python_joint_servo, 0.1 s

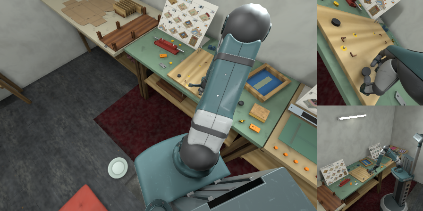R joints 41 39 129 -25 0, 423 -292 11, 0 0 -100, 75 -66 0, 19, tips 17 24 106, 17 70 108, 6 44 74. Torso joints 695. Base. Camera 0 153 765, 47 -18 -86, -35 -94 0
arm.servo_j([0.712, 0.676, 2.248, -0.429, 0.007])
arm.gripper.move(0.019)
arm.move_thumb(0.017, 0.024, 0.106)
arm.move_index(0.017, 0.070, 0.108)
arm.move_middle(0.006, 0.044, 0.074)
torso.move(0.695)
base.move(0.000, 0.000, 0.000)

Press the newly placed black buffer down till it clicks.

arm.servo_j([0.708, 0.677, 2.245, -0.426, 0.009])
arm.move_thumb(0.016, 0.023, 0.106)
